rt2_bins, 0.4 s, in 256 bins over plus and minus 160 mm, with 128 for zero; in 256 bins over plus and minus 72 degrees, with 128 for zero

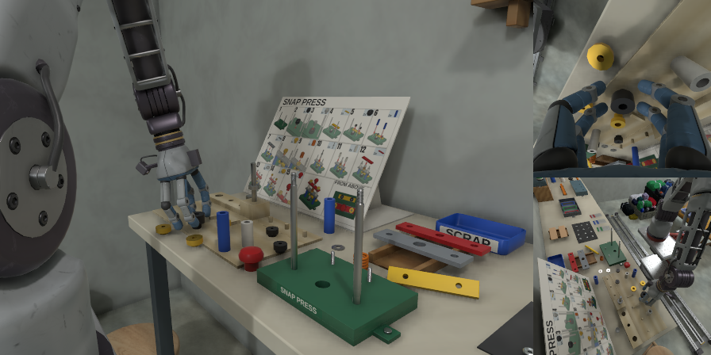R 642 387 851, 15 -17 -97, 76 65 0, 44, tips 18 -30 146, 18 30 147, -18 30 147, -18 -31 147. Camera 325 -316 1104, 57 79 -22, 81 -59 -2

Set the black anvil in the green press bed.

0 133 123 131 143 140 129 165 128 128 128 128 128 128 128 128 128 128 128 128
